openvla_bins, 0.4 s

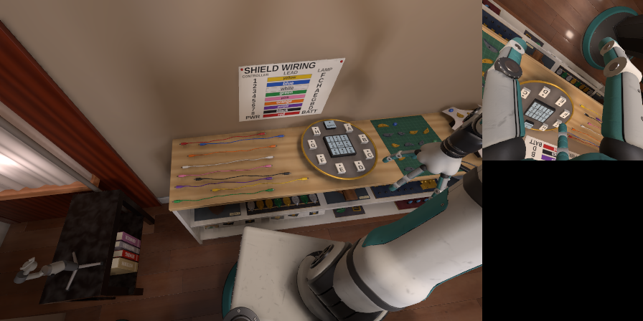R 561 51 688, 0 54 84, -99 -14 9, 158, tips 0 -90 147, 85 -28 147, 53 73 147, -53 73 147, -85 -28 147. Base. Camera 865, 0 -53 -85

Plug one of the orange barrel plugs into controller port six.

128 128 128 128 128 128 255 128 128 128 128 128 128 128 128 128 128 128 128 128 128 128 163 84 139
